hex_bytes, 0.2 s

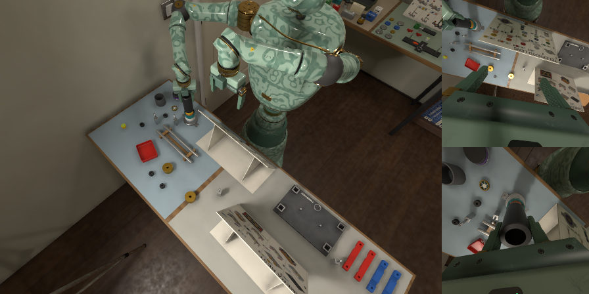R -156 977 827, 1 100 0, 100 -1 9, 51. L 35 648 565, 0 100 0, 75 0 -66, 110. Base. Camera 1941, 2 87 49, 100 -2 0

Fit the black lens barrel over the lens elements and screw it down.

8047F8905800800800A17800800800800800800000800800800
